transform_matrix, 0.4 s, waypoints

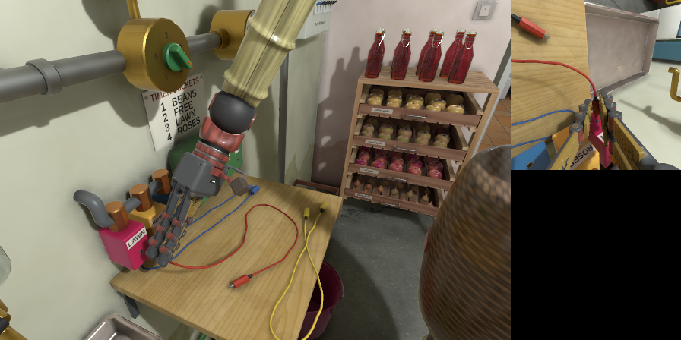R 600 342 88, 13 64 -76, -12 77 63, 13. Camera 264 543 464, 48 -71 -52, -84 -55 -3
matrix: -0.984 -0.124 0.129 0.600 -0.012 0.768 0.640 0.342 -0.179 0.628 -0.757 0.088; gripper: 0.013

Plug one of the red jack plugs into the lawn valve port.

matrix: -0.984 -0.116 0.135 0.610 -0.004 0.770 0.638 0.345 -0.178 0.628 -0.758 0.088; gripper: 0.000
